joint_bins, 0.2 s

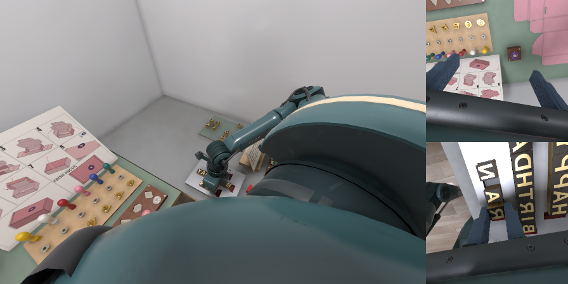R joints 54 64 -96 130 -125 68 52, 261 -210 43, -4 10 -99, 35 -93 -11, 23. L joints -28 123 35 93 119 -91 21, 433 392 400, 0 0 -100, 0 100 0, 110. Torso joints 469. Base. Head -41 49. Camera 88 -51 594, 49 -43 -76, -66 -75 0

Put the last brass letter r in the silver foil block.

128 127 128 126 127 129 128 0 128 128 128 128 128 128 128 255 128 128 128 128 128 128
